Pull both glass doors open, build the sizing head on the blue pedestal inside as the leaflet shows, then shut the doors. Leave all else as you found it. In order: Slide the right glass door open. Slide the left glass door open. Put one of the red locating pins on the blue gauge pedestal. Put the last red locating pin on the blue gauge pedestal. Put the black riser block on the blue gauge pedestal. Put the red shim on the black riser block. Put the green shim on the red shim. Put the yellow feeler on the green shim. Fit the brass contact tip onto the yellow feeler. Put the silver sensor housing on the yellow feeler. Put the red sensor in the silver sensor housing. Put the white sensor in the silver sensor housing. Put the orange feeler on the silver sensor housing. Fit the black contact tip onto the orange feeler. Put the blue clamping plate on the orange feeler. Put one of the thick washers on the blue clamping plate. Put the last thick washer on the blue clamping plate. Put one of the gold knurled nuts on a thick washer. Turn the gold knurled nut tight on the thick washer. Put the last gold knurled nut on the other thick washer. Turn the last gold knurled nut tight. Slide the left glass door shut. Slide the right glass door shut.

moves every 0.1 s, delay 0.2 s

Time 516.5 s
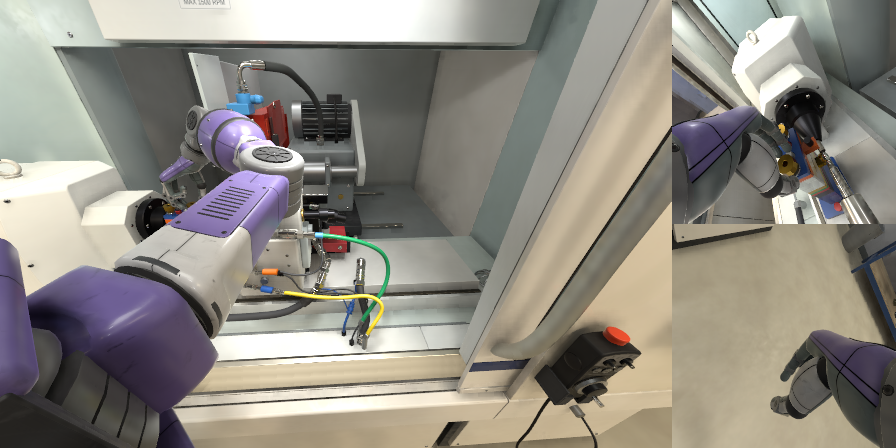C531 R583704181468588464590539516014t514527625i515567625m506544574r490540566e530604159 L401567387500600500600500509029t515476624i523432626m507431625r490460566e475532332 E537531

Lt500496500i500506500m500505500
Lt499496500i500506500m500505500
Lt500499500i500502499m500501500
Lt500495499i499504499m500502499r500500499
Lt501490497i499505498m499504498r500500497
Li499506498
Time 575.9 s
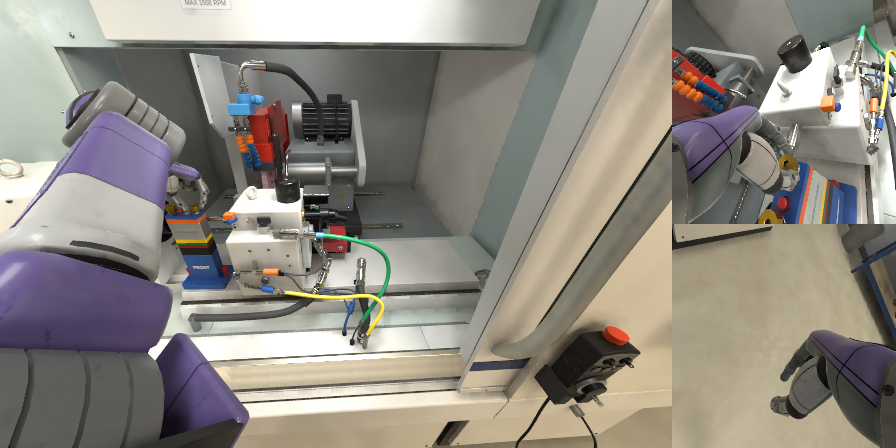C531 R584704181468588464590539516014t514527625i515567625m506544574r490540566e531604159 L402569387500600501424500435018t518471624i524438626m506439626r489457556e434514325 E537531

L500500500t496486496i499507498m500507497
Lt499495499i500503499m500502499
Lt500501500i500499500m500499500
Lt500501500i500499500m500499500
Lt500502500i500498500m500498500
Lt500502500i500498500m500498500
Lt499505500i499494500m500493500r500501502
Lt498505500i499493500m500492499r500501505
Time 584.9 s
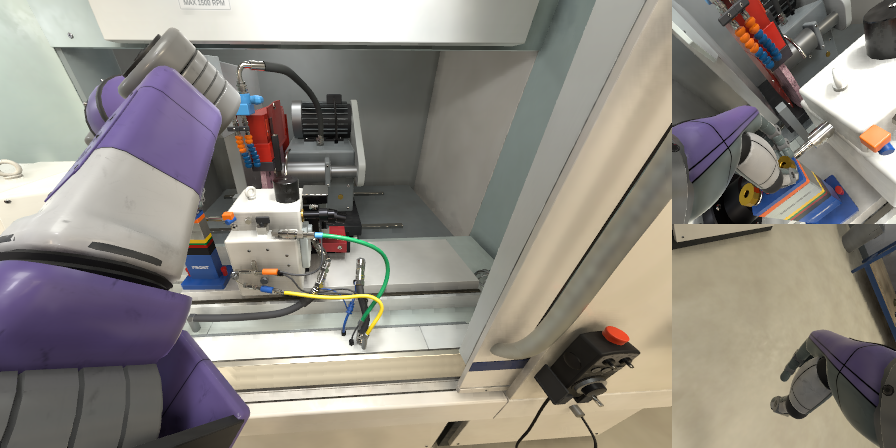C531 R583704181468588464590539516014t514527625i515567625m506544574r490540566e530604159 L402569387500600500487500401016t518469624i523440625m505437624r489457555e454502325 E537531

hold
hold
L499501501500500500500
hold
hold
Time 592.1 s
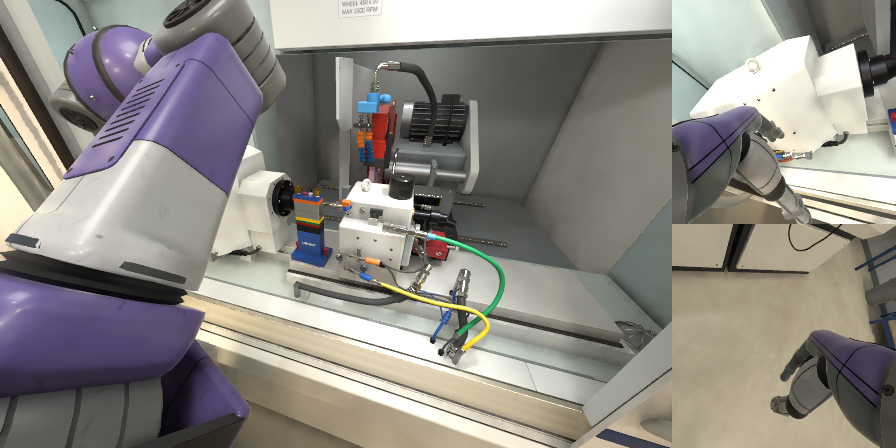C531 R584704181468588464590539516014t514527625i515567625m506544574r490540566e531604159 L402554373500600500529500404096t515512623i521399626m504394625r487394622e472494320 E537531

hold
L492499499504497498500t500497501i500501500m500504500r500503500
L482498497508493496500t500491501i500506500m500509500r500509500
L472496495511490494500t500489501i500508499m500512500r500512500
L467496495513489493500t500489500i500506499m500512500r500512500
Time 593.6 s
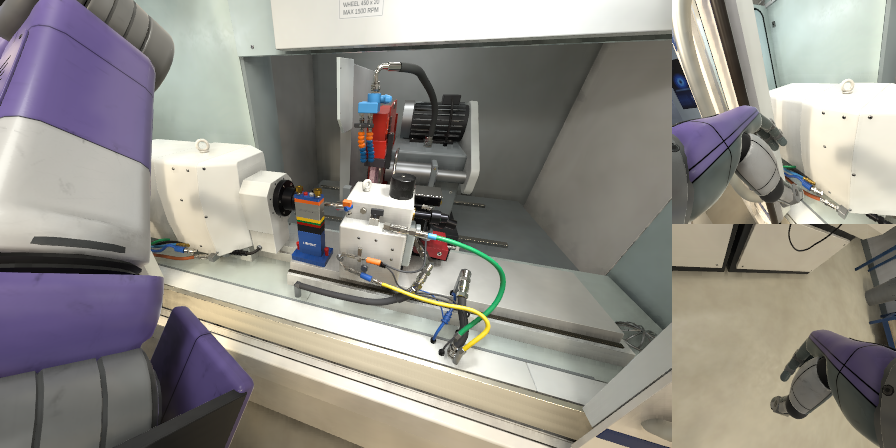C531 R584704181468588464590539516014t514527625i515567625m506544574r490540566e531604159 L368549370514583555572529437063t515492625i521413625m504413625r488412622e443489315 E537531

L476500496514487493500t500501500e488510503
L477500497514488493500e491513506
L475500497513488493500e486511502
L473500497514487493500e482507497
L472501497514487493500e485509499
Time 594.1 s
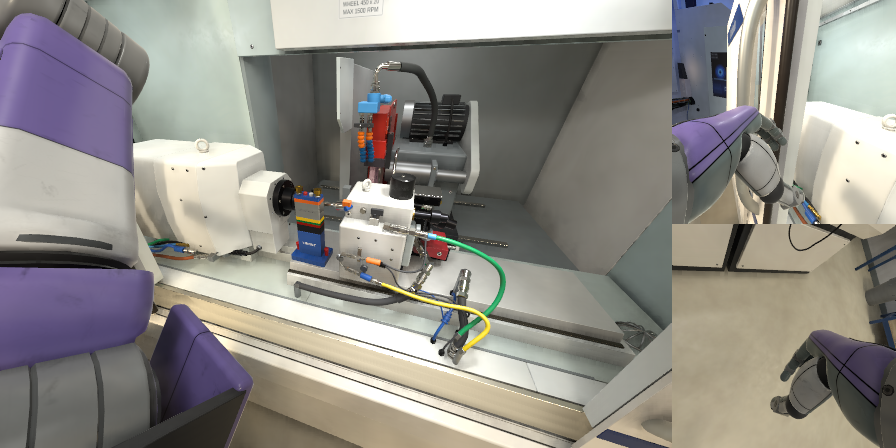C531 R583704181468588464590539516014t514527625i515567625m506544574r490540566e531604159 L355548369509565575587531462064t515493625i521413625m504413625r488412622e435493315 E537531

L473501497514488493500e488515504
L473501497514488493500e488516504
L472501497514487493500e486512500
L473501497514487493500
L473501497514487493500
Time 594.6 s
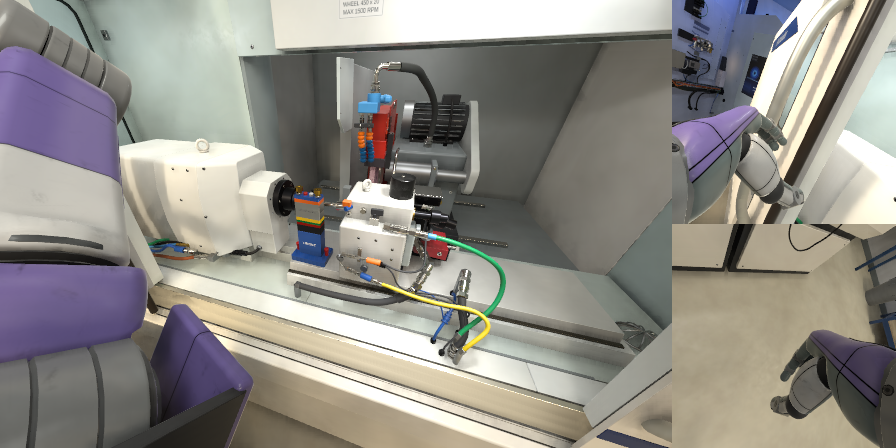C531 R583704181468588464590540516014t514527625i515567625m506544574r490540566e530604159 L340548368498544590596525490064t515493625i521413625m504413625r488412622e428500315 E537531

L473502498514488493500e490515502
L473501498514488493500e491518505
L473501498514488493500e490515501
L473501499514487493500
L474502505513488493500
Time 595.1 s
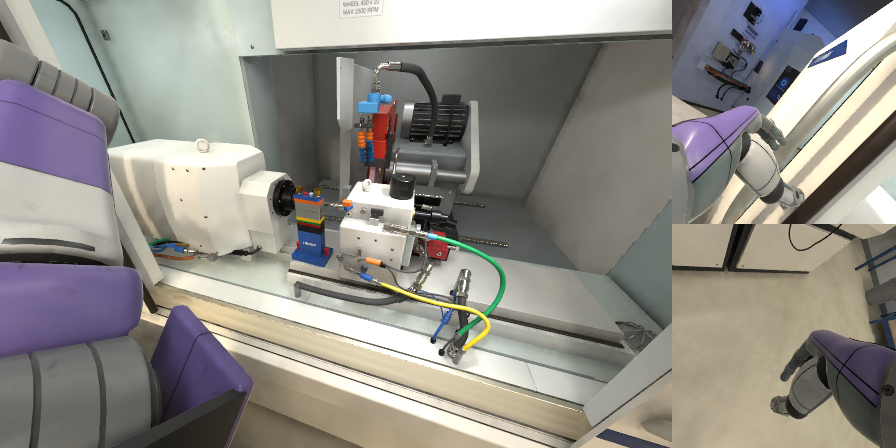C531 R583704181468588464590539516014t514527625i515567625m506544574r490540566e531604159 L326548367482522596598512516064t515493625i521413625m504413625r488412622e421507315 E537531

L475502514511489494500
L479502527507493497500
L481502537503497499500
L486502537
L490501528
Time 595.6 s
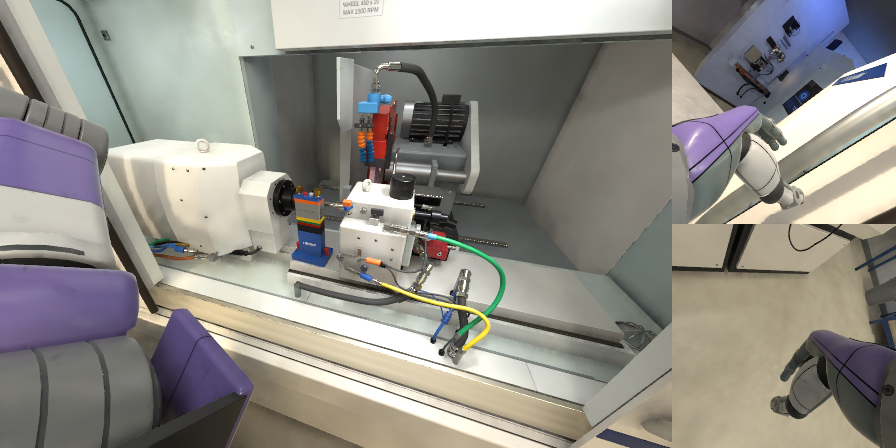C531 R583704181468588464590539516014t514527625i515567625m506544574r490540566e531604159 L313548376469508595595500531064t515493625i521413625m504413625r488413622e414518314 E537531

L495500515
hold
hold
hold
hold
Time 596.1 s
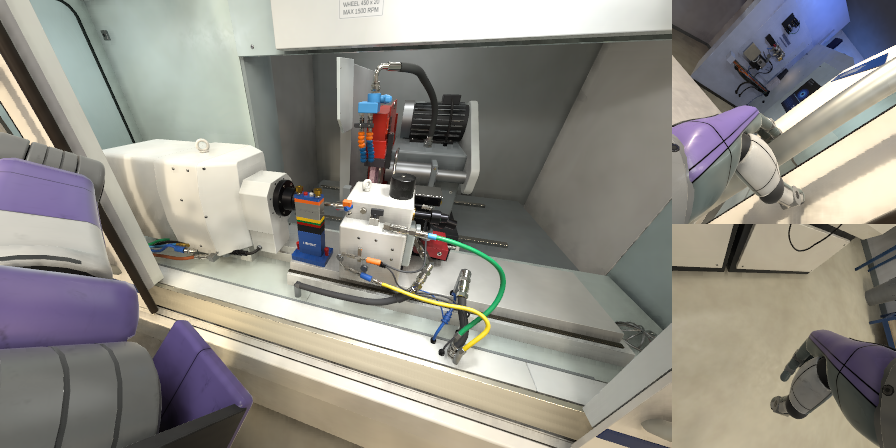C531 R584704181468588464590539516014t514527625i515567625m506544574r490540566e531604159 L310548384469509595595500531064t515493625i521413625m504413625r488413622e411525313 E537531

hold
Lt500495500i500505500m500506500r500506500
Lt500490500i500511500m500511500r500511500
Lt500489500i500512500m500512500r500512500
Lt500489500i500512500m500512500r500512500
Lt500491500i500505500m500505500r500505500
Lt500497500i500505500m500505500r500505500
Lt500497500
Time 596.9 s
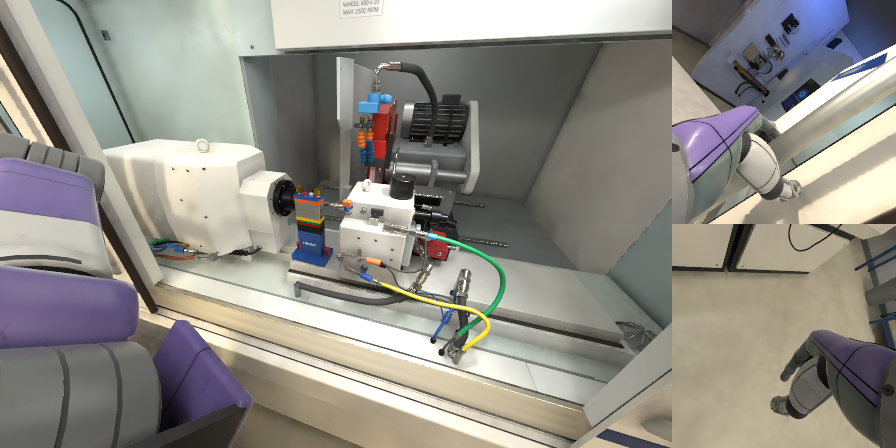C531 R584704181468588464590539516014t514527625i515567625m506544574r490540566e531604159 L310548384469509595595500531037t515480625i521428626m504428625r488427622e411525313 E537531

Lt500496499i500504499
Lt500498500i500501500
hold
L508503498500502500500
L521509494500505500500e512479504
L535514489499508500500e517471506
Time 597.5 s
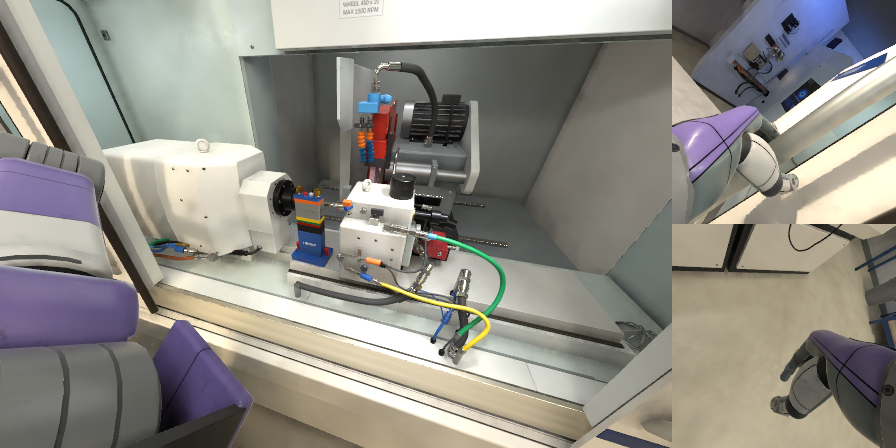C531 R584704181468588464590539516014t514527625i515567625m506544574r490540566e531604159 L311549384469509595595500531029t515476625i521431626m504431625r488430622e411524314 E537531

L547519485499510500500i500506499e519471507
L559523480499511499500i499515499r499510498e523471507
L565524479498510499500i498521498m499510498r499514497e522476507
L566525480498511498500i497524498m499512497r499516497
L562525483498511498500i497525497m499512497r500517497
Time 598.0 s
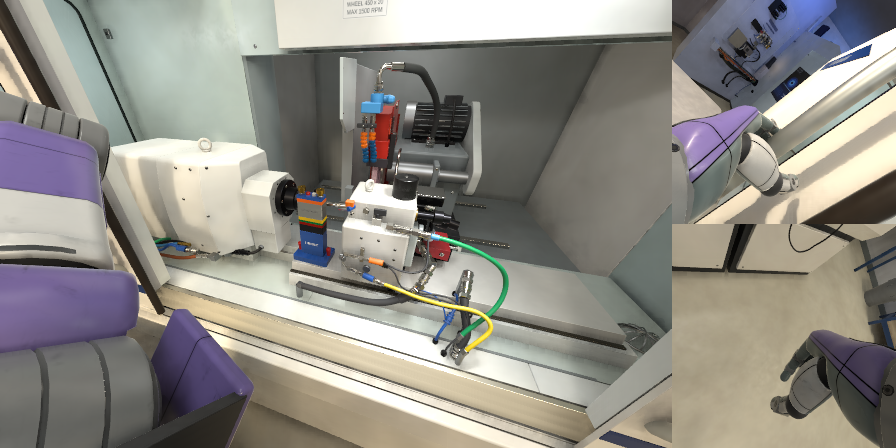C531 R584704181469588464591539516014t514527625i515567625m506544574r490540566e532604159 L330556378486509599599502514042t515476625i523415626m505422627r488417623e421512316 E537531

L558524484499511498500i498522496m500508497r500515497
L556523484499512499500i499517496m500500499r500510498e509494503
L555522484499512499500m500496501e504497501
L555522483499512499500r500502500e503501502
L557523482499512500500i499508498r500499500e501504502
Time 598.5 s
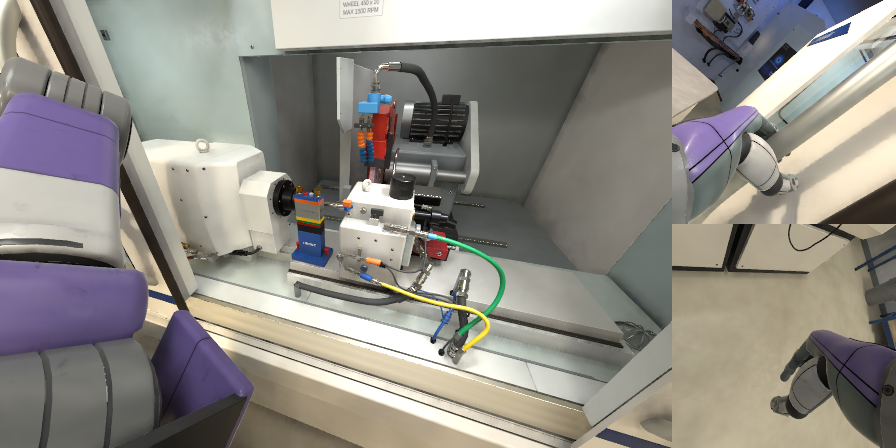C531 R584704181468588464590539516014t514527625i515567625m506544574r490540566e531604159 L359567369506512599600502494025t515476625i521436624m504435624r487438620e426507318 E537531

L559524482499512500500i499508499r501499500e500508503
L560524481499512499500r501499500e499509503
L559524481499512499500r501499500e497511503
L558523482500512499500e494513502
L558523482500512500500r500499501e493516502
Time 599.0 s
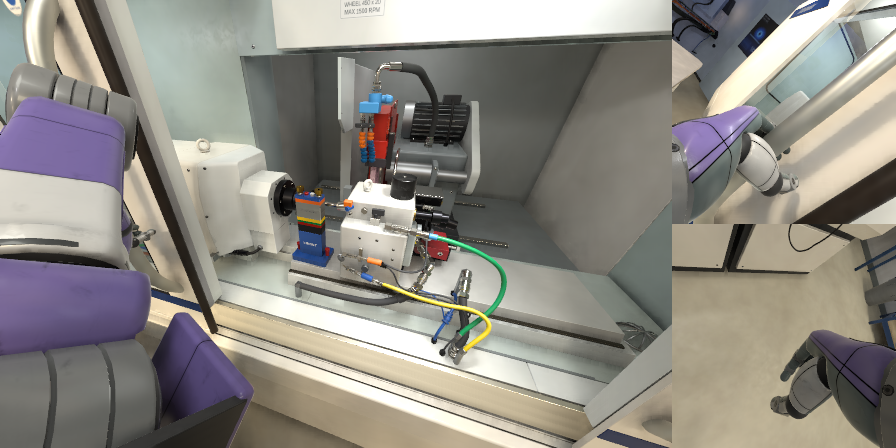C531 R584704181468588464591539516014t514527625i515567625m506544574r490540566e531604159 L386578361527513595596502473029t515476625i521430625m504432625r488434621e427510320 E537531

L558523482499512500500r499498501e492516501
L558524482499511500500r499498501e481515494
L558523483499511499500e472516487
L559522483500512499500r500499500e466520482
L559522484500512500500e466526480
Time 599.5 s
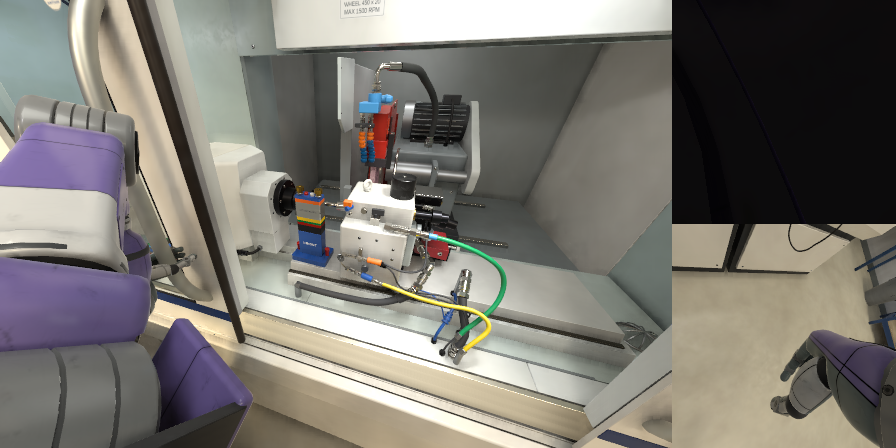C531 R584704181468588464591539516014t514527625i515567625m506544574r490540566e531604158 L413589352546515588589502454029t515476625i521432625m504432625r487432622e419517317 E537531

L560523484500512500500e470531482
L560523484499512500500i499510498
L559523483499512500500i499509498
L557522483499511500500i499508499
L554521483499511500500i500506499
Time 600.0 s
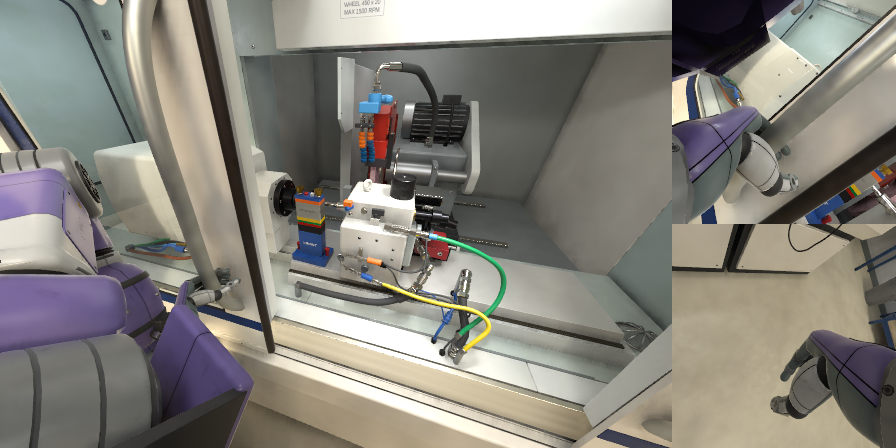C531 R584704181468588464591539516014t514527625i515567625m506544574r490540566e531604159 L442600345563516576577501436028t515476625i520434625m504432625r487431622e407532310 E537531

L548518485499510500500
L539515487499508500500i500505499e491535480
L529512490499506500500i500504500
L520509493i500502500
L513507495499502500500i500500501
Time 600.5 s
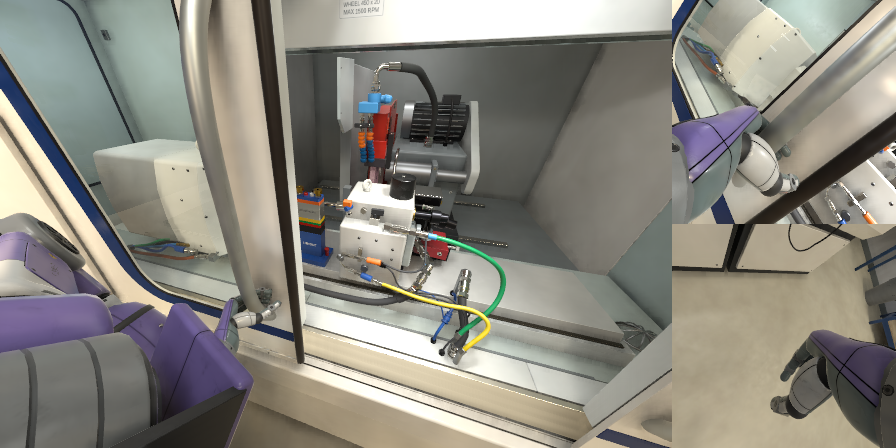C531 R584704181468588464590539516014t514527625i515567625m506544574r490540566e531604159 L464608338575517564565501424027t515476625i521436624m504432625r488430622e400549300 E537531

L510506496499502500500i500499500
L508506496i500499500
L506505496499501500500i500500499
Lr500504500
Lr499506499
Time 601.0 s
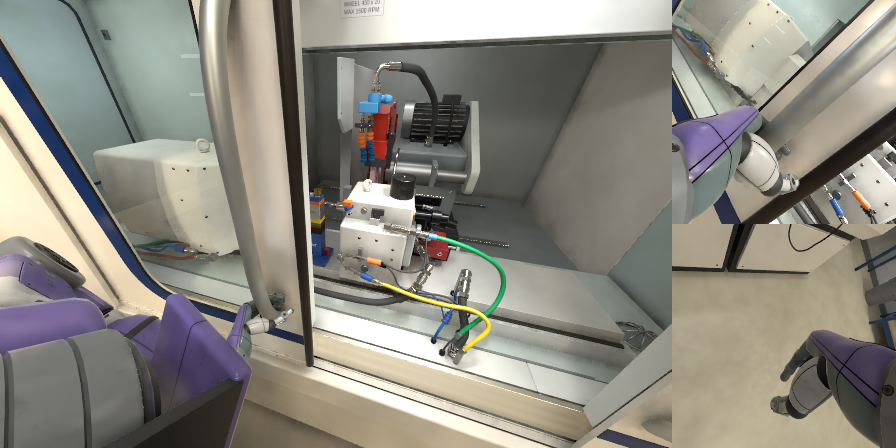C531 R584704181468588464591539516014t514527625i515567625m506544574r490540566e531604159 L470610336578517561561501421029t515476625i521432625m504432625r488427622e400553298 E537531

Lr499507499
L505503497i499503500r499508499
L508503496r499508499
L509503496r500509499
Li500504500r500510499
Lr500510498
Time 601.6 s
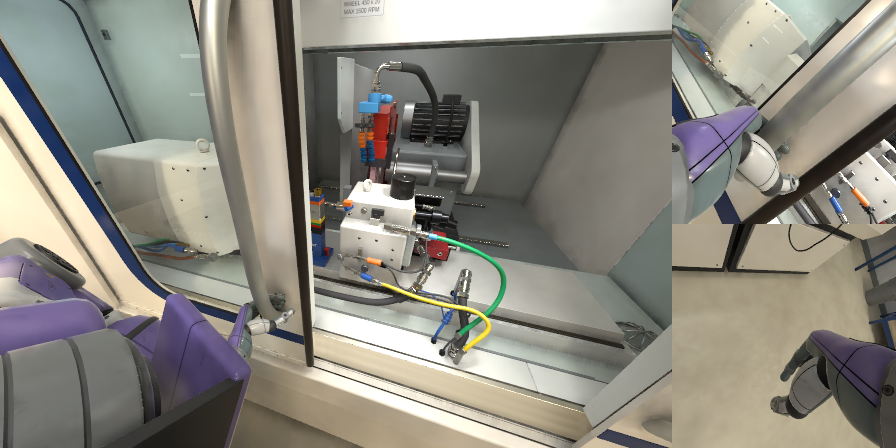C531 R584704181468588464591539516014t514527625i515567625m506544574r490540566e531604159 L470610336578517560561501421030t515476625i520430625m504432625r487427622e400554298 E537531

hold
L503503497r500509498
L500504497t500505499i500496500m500494500r499503499
L496504498t500510499i500489500m500489500r499496500
L491505499t500510500i500486500m500489500r499494500
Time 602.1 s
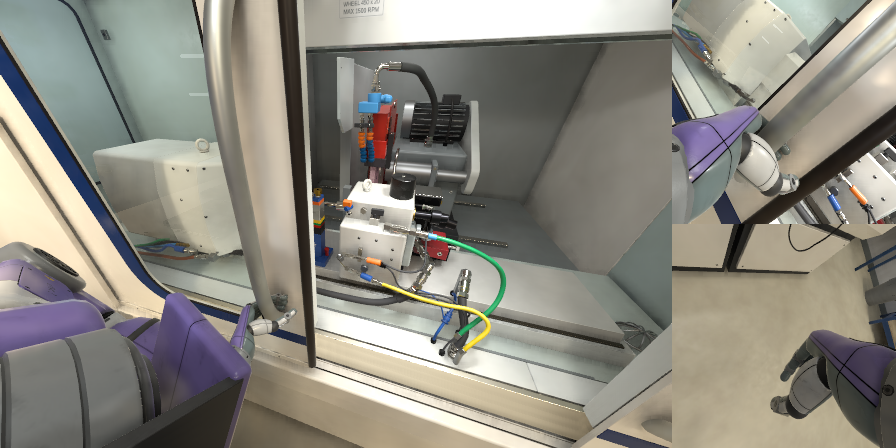C531 R584704181468588464591539516014t514527625i515567625m506544574r490540566e531604159 L471610336578517560561501421029t515476625i521432625m504431625r488430621e399554297 E537531

L486505500498498499500i500490500
L481503496i500493500r500495500
L477500488498499500500i501495500r500496500
L471497480i500499500
L465492474499499501500i500502500
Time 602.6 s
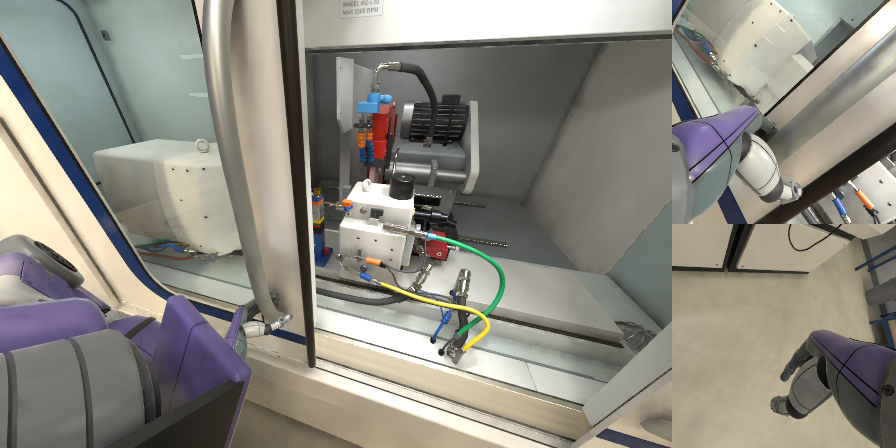C531 R584704181468588464590539516014t514527625i515567625m506544574r490540566e531604159 L465611335578517561562499421053t515486624i521418625m504419625r487421622e399549299 E537531

L466488477496497503500
L474482486491493506500
L483479495488491509500
L489480499489492509500
L494488500494495506500
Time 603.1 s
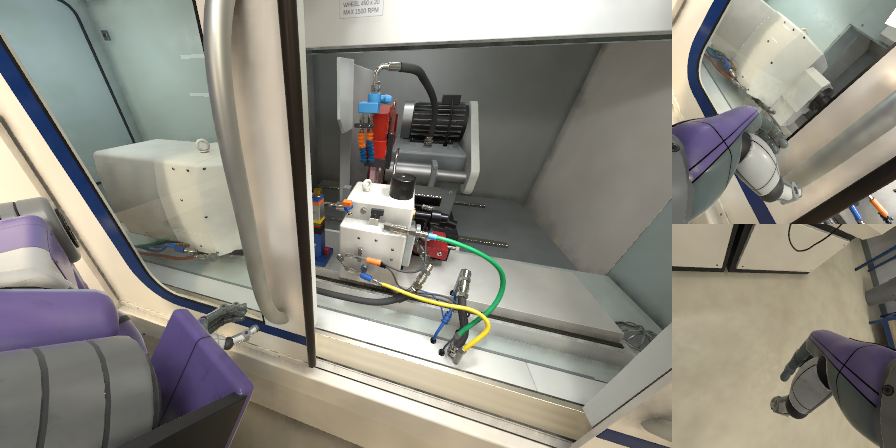C531 R584704181468588464591539516014t514527625i515567625m506544574r490540566e531604159 L449605325572528563567496426052t515487624i521419625m504419625r487419622e405534308 E537531

L497495501498498502500
hold
hold
hold
hold
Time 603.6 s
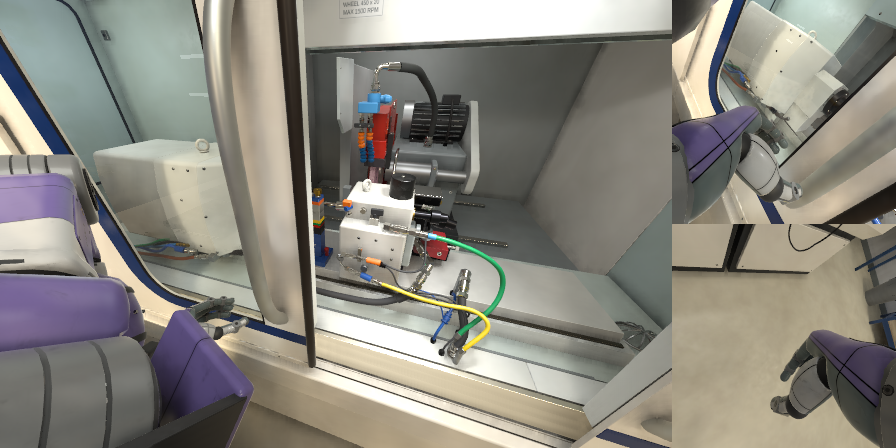C531 R584704181468588464590539516014t514527625i515567625m506544574r490540566e531604159 L447602325566538564571495430052t515487624i521419625m504419625r487419622e409528312 E537531

hold
B500498501
B501496502
B501492503
B501489505
B501485507
B502483509
